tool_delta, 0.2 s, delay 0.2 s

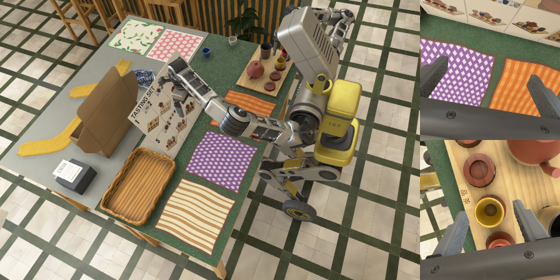R 261 1090 1154, -19 93 -32, -86 0 51, 62. L -187 966 774, 0 100 0, 41 0 91, 110. Base. Camera 1186, -8 85 52, 100 10 0

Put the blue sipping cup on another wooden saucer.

R515533475498500505500 L500500500 B500500500
